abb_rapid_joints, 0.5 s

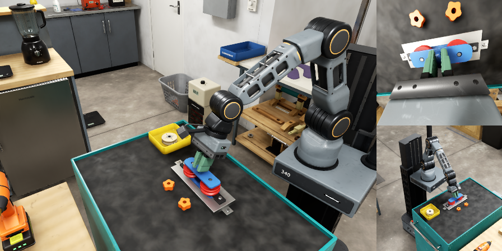R joints 20 15 107 7 35 164, 530 -158 79, 39 -7 -92, -16 -99 1, 12. Torso joints 503. Base. Camera 975 249 598, -59 -61 -54, -72 69 0
MoveAbsJ [20.1,15.2,106.8,6.9,35.1,164.4], vmax, fine, tool0;
g_MoveTo 11.7;
Set_torso [502.5];
Set_base [0.0,0.0,0.0];

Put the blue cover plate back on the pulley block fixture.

MoveAbsJ [20.1,16.1,107.4,7.5,33.8,163.9], vmax, fine, tool0;
g_MoveTo 33.8;
